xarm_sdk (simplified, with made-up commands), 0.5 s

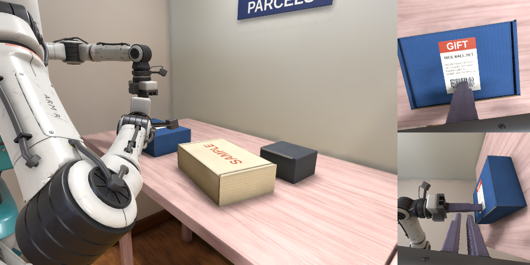R 407 -58 951, 59 80 -8, -14 1 -99, 13. L 482 56 885, 1 0 -100, -4 -100 0, 0. Base. Camera -12 -722 1110, 68 68 -27, 71 -71 1
right.set_servo_cartesian([406.5, -58.1, 950.6, -94.7, 6.9, -37.2])
right.set_gripper_position(86)
left.set_servo_cartesian([482.4, 56.3, 885.0, -180.0, -0.6, -2.5])
left.set_gripper_position(0)
base.move(0.0, 0.0, 0.0)

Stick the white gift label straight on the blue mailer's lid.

right.set_servo_cartesian([403.9, -62.1, 954.1, -94.7, 6.9, -37.2])
right.set_gripper_position(352)
left.set_servo_cartesian([495.0, 85.3, 917.5, -180.0, 0.0, -2.9])
left.set_gripper_position(266)
base.move(0.2, 0.1, 0.0)
